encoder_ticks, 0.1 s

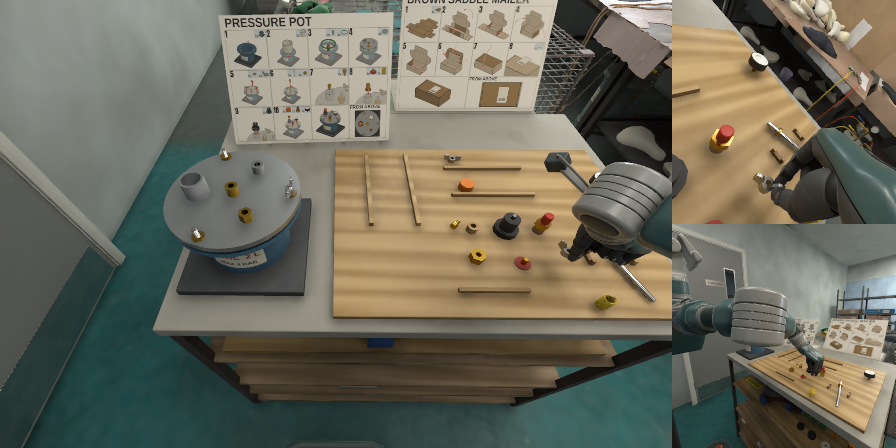R joints 108 85 -120 119 50 -90 110, 429 -437 67, 1 0 -100, 33 -94 0, 0, tips 15 40 124, 16 54 125, 7 44 64, -10 41 57, -22 41 52. Torso joints 654. Base. Head 0 52. Camera 127 -6 538, 62 0 -78, 0 -100 0
3277,3010,678,3407,2611,1029,3297,0,15,40,124,16,54,125,7,44,64,-10,41,57,-22,41,52,654,0,0,2048,2048,2636

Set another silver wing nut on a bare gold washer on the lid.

3269,2963,702,3455,2615,1025,3283,0,17,54,119,19,40,120,7,45,63,-11,42,56,-21,41,51,654,0,0,2048,2048,2636
